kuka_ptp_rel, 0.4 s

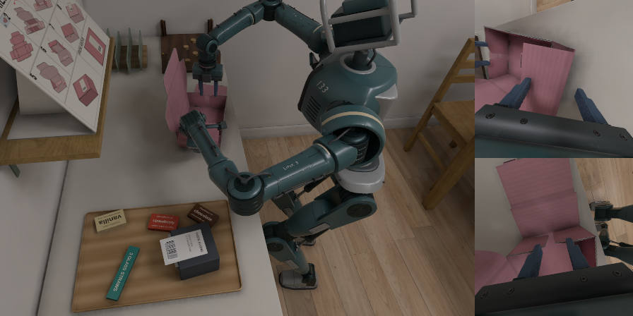R joints 102 41 -110 93 100 -78 -43, 490 -207 82, -3 1 -100, -100 -3 3, 45. L joints 81 38 -88 96 101 -59 54, 482 47 79, 2 -54 -84, -1 84 -54, 82. Torso joints 335. Base. Camera 309 908 953, 3 -67 -74, -99 -11 6

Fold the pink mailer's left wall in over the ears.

R: PTP_REL {A1 -0.10, A2 -0.01, A3 -0.04, A4 -0.02, A5 -0.07, A6 0.11, A7 0.00}
R: GRIP(47.1)
L: PTP_REL {A1 5.31, A2 -8.13, A3 -4.38, A4 -2.92, A5 -3.80, A6 -4.38, A7 8.41}
L: GRIP(51.7)
SET_torso({t1 1.0})
